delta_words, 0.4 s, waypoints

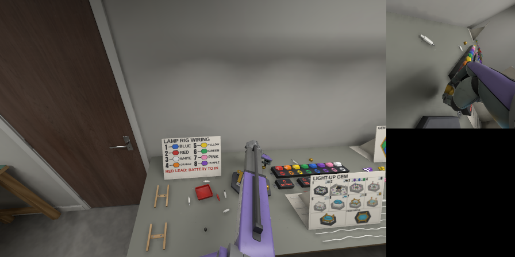R 535 802 637, 9 93 -35, 97 0 25, 3, tips 16 30 122, 15 65 123, 7 33 70, -8 29 64, -17 31 57. Base. Camera 1703, 0 57 82, 100 0 0

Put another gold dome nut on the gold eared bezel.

R up 1 away 1 tipnear 17 ccw 3 tipright 5 close 3t501511496i502489497m500500500r500500498l501500501 B500500500
